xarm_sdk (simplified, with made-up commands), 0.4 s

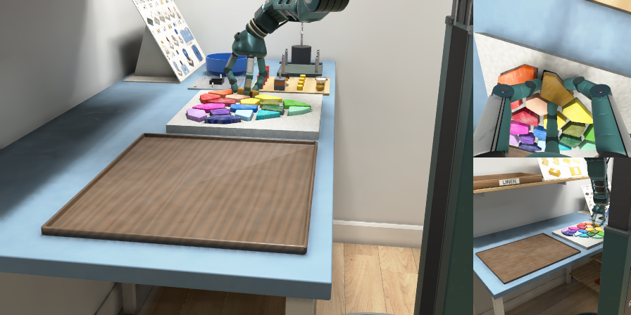R 371 -450 39, 10 9 -99, -94 34 -7, 41, tips 0 -28 152, 26 15 152, -24 14 152. Base. Camera 262 1184 395, 8 -94 -32, -100 -8 0
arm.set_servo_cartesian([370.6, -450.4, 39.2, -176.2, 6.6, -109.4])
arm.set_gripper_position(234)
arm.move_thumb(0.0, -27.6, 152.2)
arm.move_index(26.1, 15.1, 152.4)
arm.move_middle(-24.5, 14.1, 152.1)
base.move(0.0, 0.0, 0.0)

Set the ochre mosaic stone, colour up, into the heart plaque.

arm.set_servo_cartesian([370.4, -450.3, 39.3, -176.5, 7.0, -108.9])
arm.set_gripper_position(252)
arm.move_thumb(0.0, -28.7, 152.3)
arm.move_index(27.2, 15.6, 152.5)
arm.move_middle(-25.6, 14.7, 152.3)
